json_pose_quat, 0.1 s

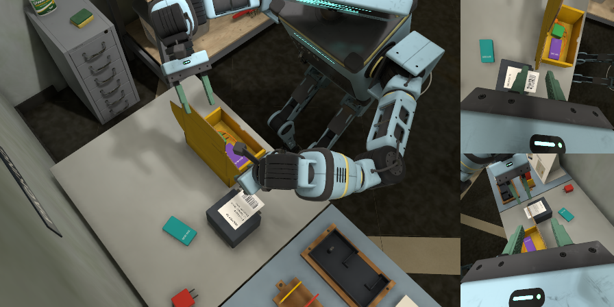R 616 -8 327, 23 73 -64, 96 -27 4, 54. L 621 173 217, -1 -51 -86, -100 0 1, 36. Base. Camera 931 468 1116, -31 -36 -88, -75 66 0
{"right": {"position": [0.616, -0.008, 0.327], "rotation": [0.243, -0.716, -0.555, -0.347], "gripper": 0.054}, "left": {"position": [0.621, 0.173, 0.217], "rotation": [0.192, 0.684, -0.679, 0.183], "gripper": 0.036}, "base": [0.000, 0.000, 0.000]}

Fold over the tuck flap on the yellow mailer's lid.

{"right": {"position": [0.657, -0.003, 0.305], "rotation": [0.254, -0.728, -0.526, -0.359]}, "left": {"position": [0.621, 0.174, 0.217], "rotation": [0.190, 0.686, -0.678, 0.184]}}
